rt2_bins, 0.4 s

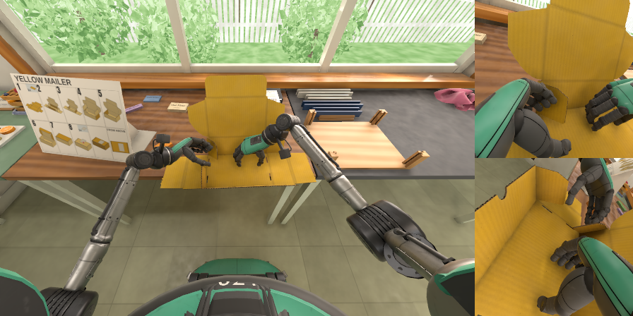R 494 -51 797, 1 1 -100, 4 100 1, 61, tips 15 9 124, 21 85 126, 4 86 125, -13 86 122, -27 89 109. L 497 105 847, 2 -79 -61, -100 -3 1, 62, tips 15 -8 124, 21 -84 125, 4 -86 125, -12 -86 122, -27 -88 109. Base. Head 0 45. Camera 125 0 1301, 62 0 -79, -1 -100 0

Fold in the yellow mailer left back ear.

0 128 128 128 128 128 128 132 128 127 128 127 128 128 128 128 128 128 128 128 128 128 128 137 115 123 128 128 128 89 128 128 128 128 128 128 128 128 128 128 128 128 128 128 128 128 128 128 128 128
